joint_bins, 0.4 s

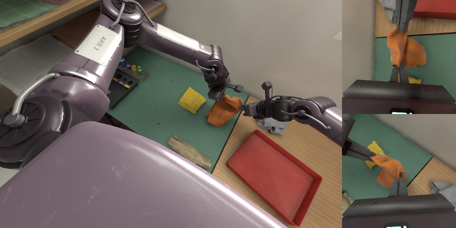R joints 79 35 -98 87 -38 -9 -93, 609 -39 191, 40 43 -81, 75 -67 1, 3. L joints 95 29 -118 88 -40 -8 -125, 609 74 192, 40 -24 -88, -91 1 -41, 2. Torso joints 852. Base. Head 35 59. Camera 113 39 747, 41 29 -86, 57 -82 0

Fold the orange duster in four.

123 118 128 106 137 131 125 8 121 120 126 109 140 126 118 7 128 128 128 128 128 128
